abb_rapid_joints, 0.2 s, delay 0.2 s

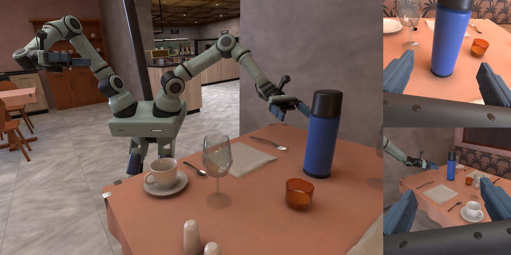R joints 8 -1 2 113 66 85 46, 291 -68 1148, 2 100 -7, 98 0 22, 94. L joints 121 41 58 97 87 41 31, 212 702 908, 92 31 -23, 32 -95 0, 94. Torso joints 279. Camera 1003 494 1156, -92 -21 -34, -19 98 -7
T_ROB_R: MoveAbsJ [7.9,-0.7,1.5,113.0,66.2,85.2,46.1], vmax, fine, tool0;
T_ROB_R: g_MoveTo 94.0;
T_ROB_L: MoveAbsJ [120.6,40.6,58.4,96.7,87.4,41.4,31.0], vmax, fine, tool0;
T_ROB_L: g_MoveTo 94.0;
Set_torso [279.3];

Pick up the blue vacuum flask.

T_ROB_R: MoveAbsJ [7.2,-1.5,2.3,113.5,65.5,83.1,47.1], vmax, fine, tool0;
T_ROB_L: MoveAbsJ [118.1,41.8,57.9,94.9,87.6,40.0,30.8], vmax, fine, tool0;
